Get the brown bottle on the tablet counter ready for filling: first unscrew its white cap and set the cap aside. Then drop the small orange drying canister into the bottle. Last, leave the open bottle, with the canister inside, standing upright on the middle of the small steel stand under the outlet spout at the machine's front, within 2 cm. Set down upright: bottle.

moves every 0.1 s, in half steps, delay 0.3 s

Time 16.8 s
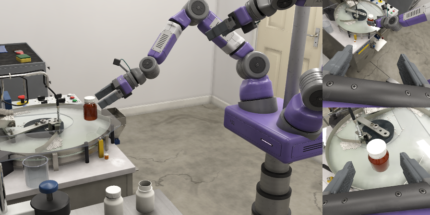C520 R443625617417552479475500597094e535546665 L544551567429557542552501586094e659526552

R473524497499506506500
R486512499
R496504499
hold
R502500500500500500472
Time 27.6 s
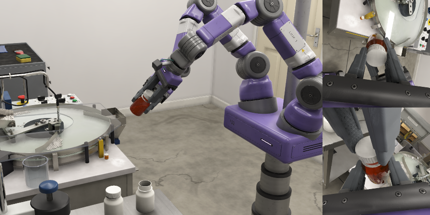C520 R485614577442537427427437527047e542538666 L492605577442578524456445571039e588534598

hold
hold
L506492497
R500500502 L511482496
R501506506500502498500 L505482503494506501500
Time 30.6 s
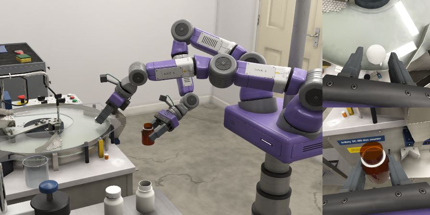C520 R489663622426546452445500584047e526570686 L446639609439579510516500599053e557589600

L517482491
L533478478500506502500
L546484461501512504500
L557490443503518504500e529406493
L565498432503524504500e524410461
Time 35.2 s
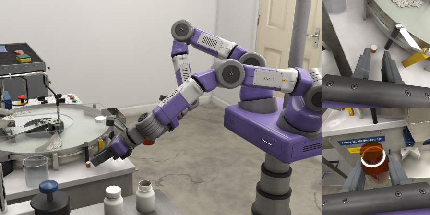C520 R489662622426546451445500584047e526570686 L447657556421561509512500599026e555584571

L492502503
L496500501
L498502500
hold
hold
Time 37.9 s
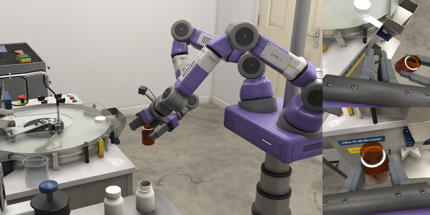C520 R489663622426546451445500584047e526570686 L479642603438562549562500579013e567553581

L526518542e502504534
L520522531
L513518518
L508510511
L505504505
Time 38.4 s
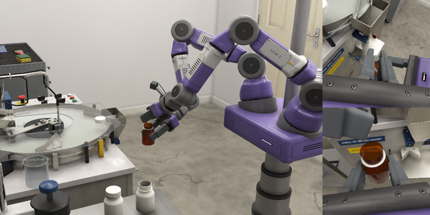C520 R489662622426546451445500584047e526570686 L487644622439559553566500575013e570550590

hold
hold
hold
L498500498500500500519
hold
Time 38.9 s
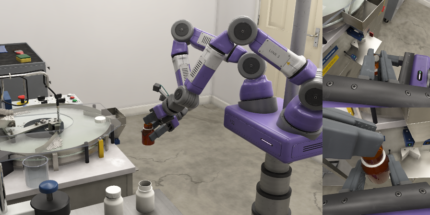C520 R489662622426546451445500584047e526570686 L490646625439559553566500575013e570551592

hold
hold
hold
hold
R497504507 L504496497
R493512516500502500500 L509490494
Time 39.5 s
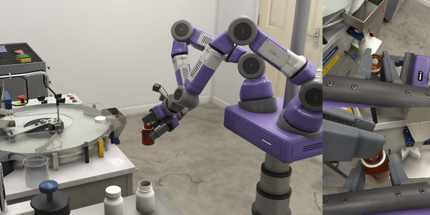C520 R489662622426546451445500584047e526570686 L489646625439559553566500575028e570551592

R488524533500504500500 L516480485
R480538550500506500500 L526468475
R473548566500508502500e501536528 L534462462502500500528
R471554574500508502500 L542462448
R470556572500508500500 L545464433
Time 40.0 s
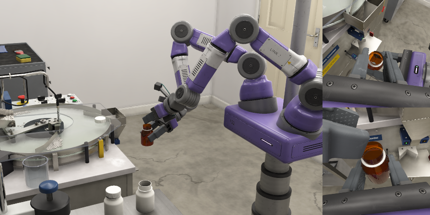C520 R488665626425546452446500584047e526572688 L491644623439559553566500575032e571549591

R469558564502508500500 L548466425
R470558546502506500500 L546470425e537466455
R469554522500504500500 L542474428
R475542507 L535478443
R483528497 L525486459
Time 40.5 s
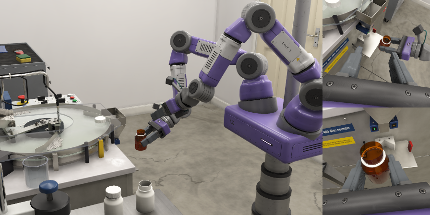C520 R480679644421545458452500588047e527583696 L502634608439559553566500575060e580538580

R491514495 L514492477
R497506496 L505496493
hold
hold
L500500500
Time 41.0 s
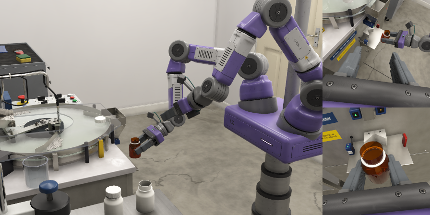C520 R474689646421545459454500589047e526593696 L510629595439559553566500575060e588532572

R491500497
R478500492500502500500
R464502482500506500500
R449504475500508500500e481508463
R440504470500508500500
R440506470500508498500
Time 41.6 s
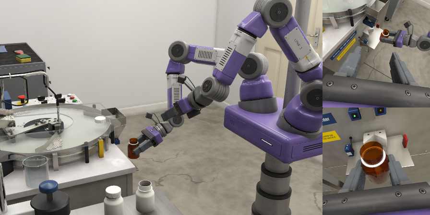C520 R472690645421545460454500589047e525593695 L511629595439559553566500575060e588532571

R451506474 L500500500
R464506482500502500500e497520494
R478508490e503522506
R489508498e503514508
R498506498500500500519
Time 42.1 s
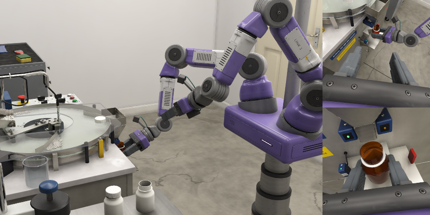C520 R458691638418546465460500592047e521596687 L511629595439559553566500575060e588533571

hold
R500500500
hold
hold
hold
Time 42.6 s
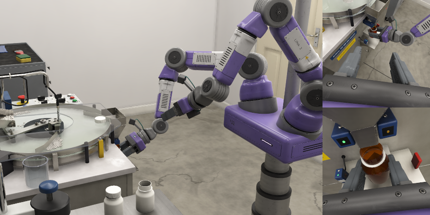C520 R455693636418546465461500592052e521600687 L511629595439559553566500575060e588532571

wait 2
R509498505
R522494510
R540490517
R553484523500500500528
R564478531500498500500
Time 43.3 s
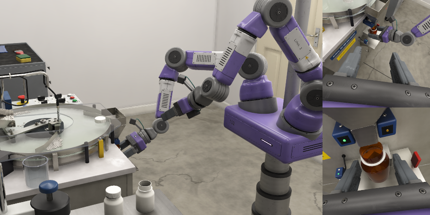C520 R456692637418546465461500592066e521600688 L511629595439559553566500575060e588532571

R571470536502496500500e521458537
R576464541502494498500e525448536
R576462541501494496500
R561470534
R538478522500496498500
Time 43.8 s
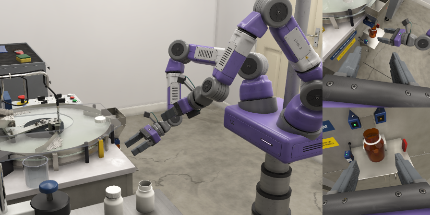C520 R472686645419546464459499591082e525593696 L511629595439559553566500575060e588532571

R518490509
hold
hold
hold
hold
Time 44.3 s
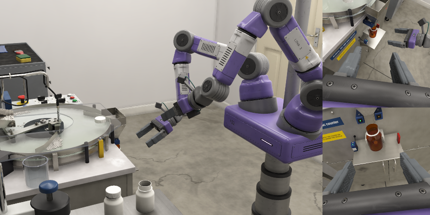C520 R484680651422548461456500590094e531583703 L511629595439559553566500575060e588532571

hold
hold
hold
hold
hold
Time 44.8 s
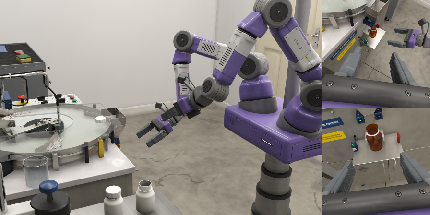C520 R484680651421548461456500590094e531583703 L511629595439559553566500575060e588532571

hold
hold
hold
hold
hold
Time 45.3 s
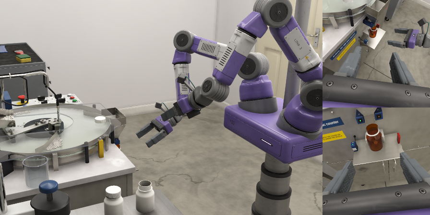C520 R484680651421548461456500590094e531583703 L511629595439559553566500575060e588532571

done
